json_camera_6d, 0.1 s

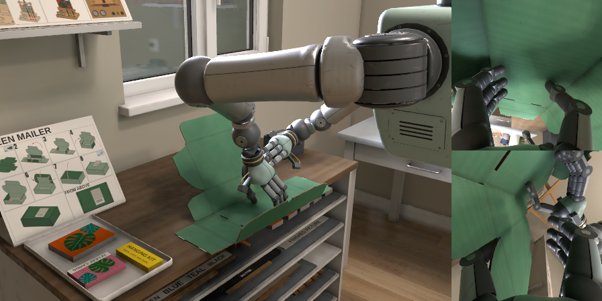R 102 42 1402, -66 48 -58, 44 -37 -81, 72, tips 0 -47 145, 23 43 147, 0 43 147, -23 43 147. L 115 149 1299, 26 82 51, -79 -11 60, 65, tips 0 41 145, 23 -44 147, 0 -41 147, -23 -42 147. Base. Camera 1382, -1 -94 -34
{"right": {"position": [0.102, 0.042, 1.402], "rotation": [0.604, 0.796, -0.035, 0.444, -0.373, -0.814], "gripper": 0.072, "thumb": [0.000, -0.047, 0.145], "index": [0.023, 0.043, 0.147], "middle": [0.000, 0.043, 0.147], "ring": [-0.023, 0.043, 0.147]}, "left": {"position": [0.115, 0.149, 1.299], "rotation": [-0.548, 0.560, -0.621, -0.794, -0.115, 0.597], "gripper": 0.065, "thumb": [0.000, 0.041, 0.145], "index": [0.023, -0.044, 0.147], "middle": [0.000, -0.041, 0.147], "ring": [-0.023, -0.042, 0.147]}, "base": [0.000, 0.000, 0.000]}

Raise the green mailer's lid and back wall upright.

{"right": {"position": [0.115, 0.049, 1.394], "rotation": [0.545, 0.829, 0.127, 0.517, -0.213, -0.829], "gripper": 0.075, "thumb": [0.000, -0.049, 0.145], "index": [0.023, 0.043, 0.146], "middle": [0.000, 0.043, 0.146], "ring": [-0.023, 0.043, 0.146]}, "left": {"position": [0.117, 0.159, 1.301], "rotation": [-0.545, 0.558, -0.626, -0.789, -0.088, 0.609], "gripper": 0.072, "thumb": [0.000, 0.048, 0.146], "index": [0.023, -0.040, 0.146], "middle": [0.000, -0.041, 0.147], "ring": [-0.023, -0.042, 0.147]}, "base": [0.000, 0.000, 0.000]}
